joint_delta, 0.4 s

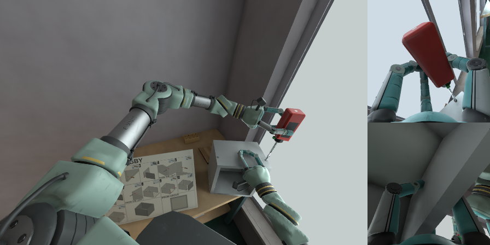R joints 17 22 -35 117 15 -32 30, 555 -22 1056, 82 58 1, -1 -1 100, 7, tips 0 -17 144, 4 8 145, -5 8 143. L joints 100 18 -115 74 16 49 150, 577 -123 1235, -4 -100 -8, -100 4 7, 29, tips 0 38 145, 5 -14 141, -4 -15 140. Torso joints 454. Base. Head 28 36. Camera 102 41 1506, 71 38 -59, 47 -88 0

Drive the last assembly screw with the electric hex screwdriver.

R502504496496505500500544t500538470i460471445m538473452 L497496499493496507499499t500453474i469529461m529529464 B500500500
